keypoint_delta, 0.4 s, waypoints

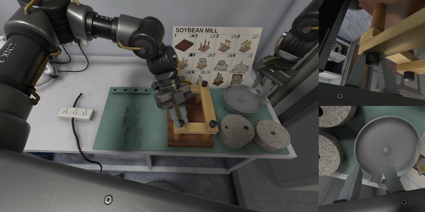R 404 444 396, 0 100 0, -48 0 88, 35. L 74 438 241, 31 76 -56, 88 0 48, 22. Base. Head 12 55. Camera 1381, 0 82 57, 100 0 0

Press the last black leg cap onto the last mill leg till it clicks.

R500501500 L500501501514500506487500491 B500500500
